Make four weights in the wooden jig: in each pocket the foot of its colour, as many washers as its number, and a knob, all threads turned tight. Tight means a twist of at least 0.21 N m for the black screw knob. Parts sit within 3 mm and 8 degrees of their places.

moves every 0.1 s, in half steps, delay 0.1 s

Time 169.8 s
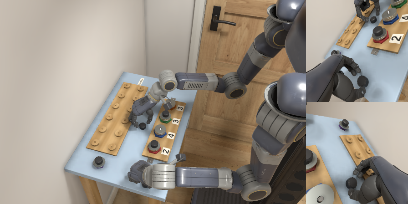C545 R486724441500600500403500475036t515521625i523572626m506572625r490540566l479539559e585690465 L491724372500600500565500424036t515479624i524428625m506427625r490460566l479461559e578695356

L502506500
hold
hold
hold
Rt500506500i500494500m500495500 Lt500493500i500508500m500508500
L502500501t500498500i500501500m500501500
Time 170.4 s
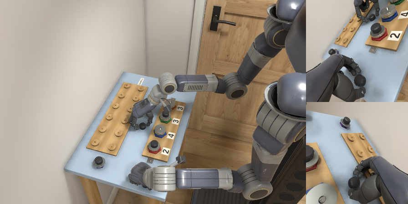C545 R486727441500600500403500475036t515521625i523572626m506572625r490540566l479539559e585691465 L491727372500600500565500424036t515479624i524428625m506427625r490460566l479461559e579695357

Rt500506500i500494500m500495500 Lt500494499i500502499m500502499r500500498l500500499
Rt500505500i500494500m500495500 Lt500497500i500505500m500504500r499500500l500500501
Rt500502499i500498499m500499499 Li500504500m500504500
Rt500507498i500497499m500498499r500500498l500500499 Lr500500501l500500501
Rt501511496i499496498m500497498r500500497l500500497 Lt500501500i499500500m500499500
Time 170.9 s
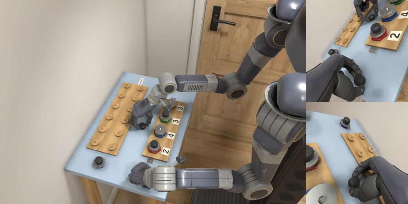C545 R486727441500600500403500475025t515526625i524566626m506566625r490540566l479539559e585691465 L491727372500600500565500424025t515474624i524434625m506433625r490460566l479461560e579695357

R502500500t501511497 Lt500495499i500502499m500501499r500500499l500500499
Ri499495499m500496499r500500497 Lt501491498i500504499m500503499r500500497l501500497
Rt501509498r500500497l501501498 Lt501490498m500504499
R502492501l501501498 L502492501i499504499m500504499r500500497
R502482501r500500497l501501498 L502480501i499505499r500500497l501500497
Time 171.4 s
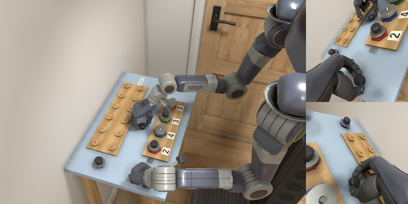C545 R486727441500600500403500475023t515528624i524566625m506566625r490540562l479540555e585691465 L491727372500600500565500424024t515472624i524434625m506433625r490460564l479461557e579695357

R505470503500496500500i499494498r500500497l500500498 L503470503500496500500m500505499
R507462504500490500500 L504462509500492500500r500500497
R513456513500482500500r500501497l500500498 L507456523500486500500r500500497l500500498
R524454523500476500500 L512454542498480500500
R537454534500474500500 L518456566498478500500r500499497l500500498
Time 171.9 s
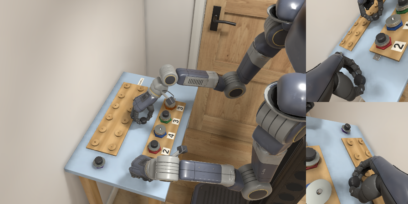C545 R488717443500600500406500465023t515528624i523566625m506566625r490540558l479540553e584690466 L492717376500600500571500430023t515473624i524434625m506434625r490460560l479461554e579695356

R547456542500472500500i500495499r499501499l500501499 L524456583500478500500
R552464547500472500500 L526462592500478500500
R555474549500472498500 L525474595500478500500r499499499l500499499
R553484549500474498500r500501499 L524486593502478501500
R552494547500474498500 L524494593502478501500
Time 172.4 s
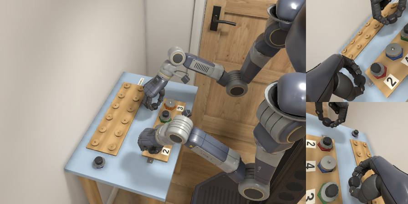C545 R501708455500600500418500442023t515528624i524566625m506566625r490541557l478541551e588691469 L498708400500600499584499446023t515473624i524434625m506434625r490459557l479460552e580695356

R554502547500472500500 L526498592500478500500r500499499l500499499
R553506549500472500500 L526500592500478500500e428494490
R547514544500472498500 L522506585502478500500
R542526537500472498500 L519518572502476500500
R531528528500476500500 L515522554502478500500
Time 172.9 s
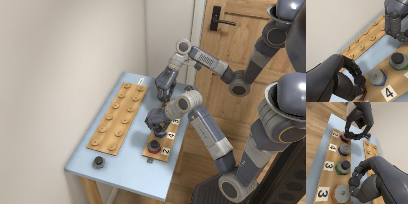C545 R515710468500600500436500423023t515528624i524566625m506566625r490542556l478541551e594692471 L504709424500600499593500465023t515473624i524434625m506434625r490458556l478459551e566694354

R520518516500480500500 L510518533502484500500
R512508507500488500500 L506510515502490500500
R504502501502494500500
L501500498500498500500
hold
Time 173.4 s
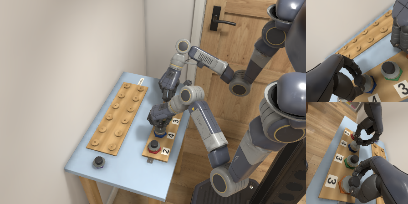C545 R518714471500600500447500415023t515528624i524566625m506566625r490542556l478541551e595693472 L506712431500600500597500475023t515473624i524434625m506434625r490458556l478459551e559692357

hold
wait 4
R501502498 L501504498
R502506500 L503508497
R502510500 L504510499
R502508500 L502508500
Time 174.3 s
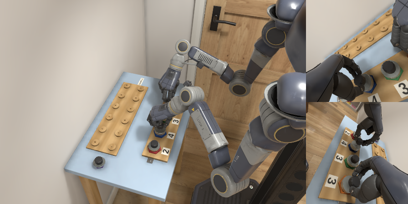C545 R518715471500600500447500415023t515528624i524566625m506566625r490542556l478541551e595693471 L506714431500600500597500475023t515473624i524434625m506434625r490458556l478459551e560693357

R502508500 L501506498
R502506500 L501506498
hold
R501500498
hold
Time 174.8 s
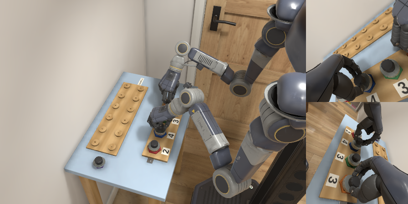C545 R518717471500600500447500415023t515528624i524566625m506566625r490542556l478541551e596693471 L506715431500600500597500475023t515473624i524434625m506434625r490458556l478459551e561693357

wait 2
Rt502509498m500495498r500501500
R501500498500522500500 L502502500500522500500
R501502498500560500500 L502504500500560500500
R501502498500586500500 L501504498500586500500
R503504497500596500500 L501504498500594500500
R501504498500596500500 L500504498500596500500e470492478
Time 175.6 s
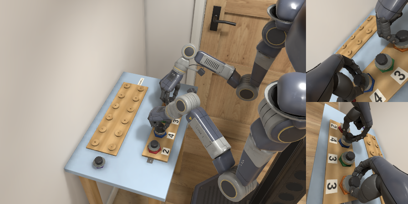C545 R518717471500600500419500441023t516527624i524565625m506566624r490543556l478541551e603695465 L506716431500600499581499441023t516472624i524434625m506434625r490458556l478459551e566694354

R501502498500596500500 L500504500502596500500
R501502498500596500500 L500502498502596500500
R501502498500596500500 L501502498502596500500
R501502498500596500500 L502502500500596500500
R501502498502596500500 L502502500500598500500
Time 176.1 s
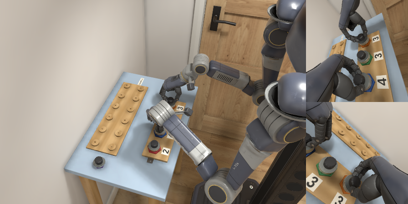C545 R518717471501600499404501528023t515528624i524565625m506566624r490543556l478541551e615695458 L506716431500600500504500400022t516472624i524435625m506435625r490458556l478459551e550689349

R501502498502596500500 L500500500500598498500
R501502498500596500500 L500500500500596498500t498492498i500503499r500499499l500499500
R500502498500596500500 L502500500502596500500
R500502498502596500500 L502500500502596500500
R501500498502574500500 L500500500500574498500
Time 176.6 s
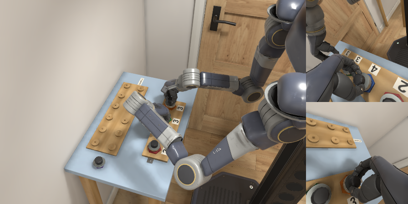C545 R518717471500600499462500593023t515528624i524565625m506566624r490543556l478541551e600694464 L505716431499600500423500436022t516472624i524435625m506435625r490457556l478458551e527674356

R501500498500536500500 L500500500500534498500
L502500500500508500500
hold
hold
R502498500500492498500t501504499i499497499m500498499 L502498500500492500500t499496499i500502500m500502499e498498492
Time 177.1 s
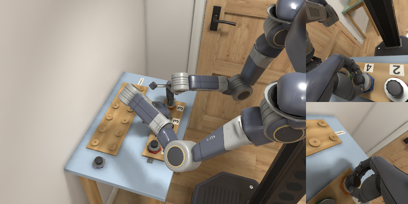C545 R518717471499600500495500600023t516528624i524565625m506566624r490543556l478541551e591692464 L505716431500600500406500465022t516472624i524435625m506434625r490457556l478458551e521668363

R502496500500480498500t499500500i500499500m500499500 L502496500500478500500t500501500i500500501m500501500
R502496500500446500500t500498500i500501500m500502500 L502496500500444500500t500502500i500498500m500499500
R502496500498412500500t499497500i500503500m500503500 L501496498500412502500t500503500i500497500m500497500
R504496499499396502500 L503496497500396502500
R504496499500394502500 L504496499500394500500
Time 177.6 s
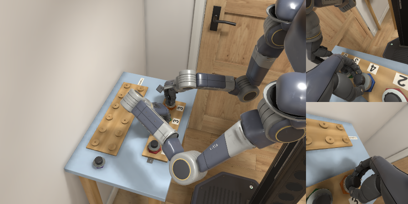C545 R518717471501600499457501590027t516525624i524566625m506568625r490543556l478541551e601694464 L505716431500600500427500431027t515474624i524432625m506432625r490457556l478458551e528675355

R502498500500400502500 L504498499500400500500m500499500r500501502l500501501
R500500502500406502500 L502500500500406500500i499499500m500499500r500501504l501502503e585544486
R500500502500406502500 L500500502500408500500t500501501r500503505l501502506
R502498501500406502500i500501500r500500501l500500501 L502500501500406500500r500501506l500501504
R502498501500404502500r500499502 L504500499500404500500i500499500l500501502
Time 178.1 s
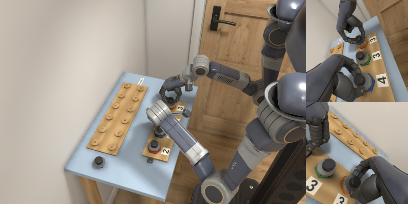C545 R518717471501600500402501518030t515524624i524568625m506569624r490543556l478541551e615695458 L505716431500600500513500401030t515476624i524431625m506430625r490459559l478460554e552689348

R502500501500400500500t500499500m500501500r500498506l500498505 L504500499498402500500r500500504l500500502
R500498500500398500500i500501500m500501501r500499504l500499503 L502500500498400500500r500500502
R500498500498398500500l501497504 L500502502498398500500r500500502
R500500500498398500500r500500502l501498503e427484565 L502502501498398500500r500500502l501500502
R500500498500396500500l501499503 L502500500498396500500
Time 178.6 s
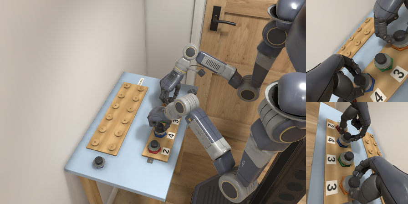C545 R518717471500600500427500431031t515524624i524570625m506570625r490541561l478540555e601694467 L506716431501600500588500452031t515476625i524430625m506430625r490460564l478460558e565693355

R502498500500394500500r500500502 L500500500498394500500
R501498498500394500500r500500502 L500498500498394500500l500501501
R502498500500406500500r500500502l500500501 L502498500498406500500
R502498500500436500500 L504498499498436500500e463474554
R501498498500462500500r500499501l500500501e475478526 L504496499500460500500
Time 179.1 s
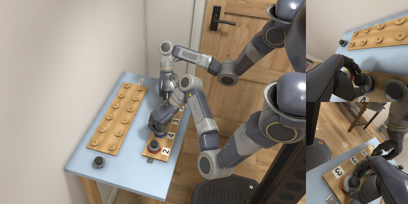C545 R518717471500600500516500401032t515524624i524570625m506570625r490541564l479539558e581685482 L505716431500600500589500545031t515476625i524430625m506430625r490460566l479461560e549688370

R501498496500472500500r500499501e485480532 L502496500500470498500e513496538
R501498498500474502500e485478532 L500498500500472498500e547508551
R502500500500472502500e485476530 L502500500500472500500e560508552
R502500500500472500500e482474529 L501500498500472500500e553500551
R502498500500474500500 L501502498500474500500e542496548
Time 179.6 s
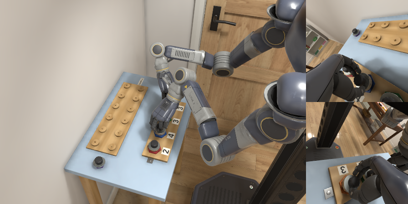C545 R518716471500600500546500411032t515524624i524570625m506570625r490540566l479539559e576680490 L506715431500600500570500571031t515476625i524430625m506430625r490460566l478461560e555687382

R501498498500484500500e487484513 L501502498500484500500
L501500496500494500500
hold
R501500498500500500500
hold
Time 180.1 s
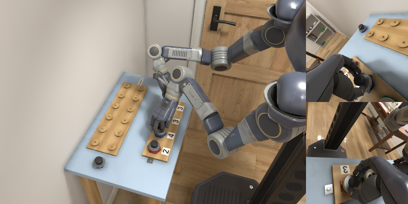C545 R518716471500600500557500418032t515524624i524570625m506570625r490540566l479539559e574676493 L506716431500600500561500580031t515476625i524430625m506430625r490460566l478461560e560687388

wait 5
Rt500504500i500496500m500495500 Lt500494500i500505500m500505500
L501500498
Ri500496500m500495500e498494509 Lt500494500i500505500m500505500
Rt500500501i500496500m500499499 Lt500497499i500501500m500500499
Rt500503500i499499500m500498499 Lt501493498i500502499m500502499r500500498l500499499
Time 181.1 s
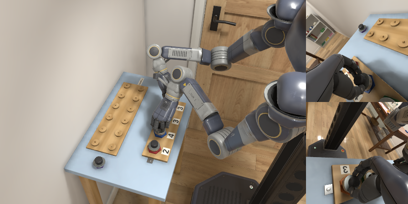C545 R518717471500600500557500418026t515526624i524567625m506566626r490540566l479539559e574676494 L506716431500600500561500579025t515473625i524433626m506433626r490460566l478461560e560687388

Rt500508498i499497499m500496498r500500498l500501498 Lt501489496i499504498m500504498r500500497l501500497
R502500500500520500500t501510498m500495499r500500497l501500497e512502509 L501500498500520500500t501489497l501499497
R502502500500564500500t501510498i499495499m500494499l501501497e547518516 L501500498500564500500i499505499m500505499r500500497
R503502497500596500500t501509498r500500497l501501497 L501500498500596500500r500500497l501499497
R503500497500606500500m499493498r500500497 L503500497500606500500
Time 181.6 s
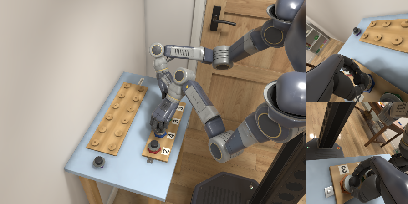C545 R518717471500600500538500407023t515528624i524566625m507566625r490540563l479539557e579678496 L505716431501600500577500564023t515471624i523433625m506434625r490460563l479460557e562689383

R501500498500608500500m499494498l500500498 L501502496500608502500t500490498r500500497
R501502498500608500500r500500497l500500498 L501502498502608500500r500500497l500500498
R501500498500606500500 L501500498502606500500
R501500498500602500500t502510498i500496499r500501497l500501498 L500500498500602500500r500499497l500500498
R501502498502600500500 L500502498500600502500
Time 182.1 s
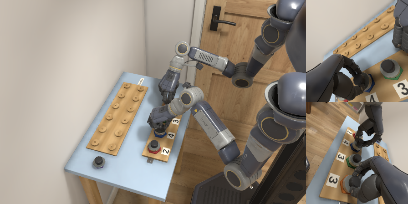C545 R518717471500600500441500419023t514527624i523565625m506565625r491540559l479540554e601691480 L506716431501600500595499469023t515472624i524434625m506434625r490460559l479460553e573695363

R501500498502598500500 L500502498500598502500
R501500498502596500500r499501499l500501499 L501500498500598500500r499499499l500499499
R501502498500596500500 L500500498500598500500
R501502498500594500500 L500500500500596500500
R501500498502592500500r500501499 L502500500500594500500r500499499l500499499e434484534
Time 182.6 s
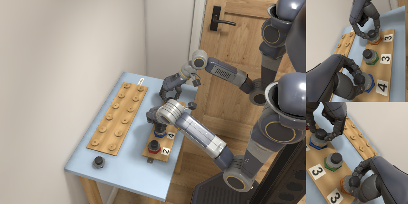C545 R518717471500600499400500500023t515528624i524565625m506565626r490541557l478541552e614695459 L505716431500600500532500405023t516472624i524433625m506434625r490458557l479459552e569694364

R501500498502590500500 L502500500500592498500
R501502498500590498500 L502500500500592498500
R501502498500594498500 L502500500500596500500
R500502498502598500500 L502500500500596500500
R500500498502594500500 L501500498500592500500
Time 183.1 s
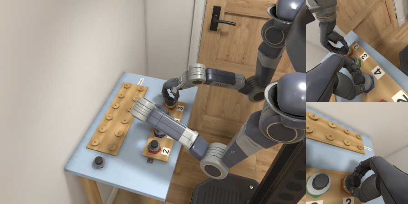C545 R518717471500600499436501576023t514528624i524566625m506565626r490542556l478542551e608694466 L505716431500600500446500416023t515471624i524434625m506434625r490458556l478458551e549688372

R502500500500590500500 L501500498500588500500
R502500500500564498500 L502498500500564500500
R501500498500528498500 L502498500500528500500t499494498i500504499m500503498
R501500498500508498500 Lr500500501l500500501
hold
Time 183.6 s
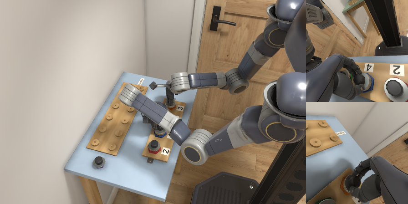C545 R518717471499600500495500600022t514528624i524565625m506565625r490542556l478542551e589691472 L505716431500600500406500465023t515471624i524433625m506434625r490458556l478458551e536679378

Rt503509498r500501499l500500499 Li500503499m500503499
R502498500500494500500t501504499i500498499m500498499 L501498498500494500500t500497500i500501500m500501500
R502496500500486500500t500499500i500501500m500501500r500499500l500500501 L501496498500488500500t500500501i500499500m500500501r500500499l500500499
R502496500500460500500t499498500i500502500m500502500r500499501l500500501 L502496500500460500500t500502500i500498500m500498500
R502498500500424500500t499497500i500503500m500503500 L502498500500422500500t500503500i500497500m500497500
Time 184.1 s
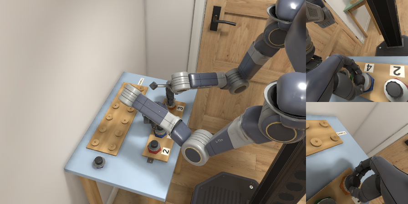C545 R518717471500600500491500600024t515527624i524566625m506566626r490543556l478542551e589691472 L505716431500600500408500461025t514473625i524433625m506433625r490458557l478458552e537679378

R504498499500404500500t500497500i500503500m500503500 L503496497500404502500
R503498497500400500500 L503498497500402502500m500499500
R501498498500404502500m500502500r500499502l501499502 L502500500500404500500t501502500r500500503l501502502
R500498500500406502500l501498503 L502500500500406500500r500501504l500501503
R500500502500406502500l501499503 L502500500500408500500m500499500r500502508l501502506
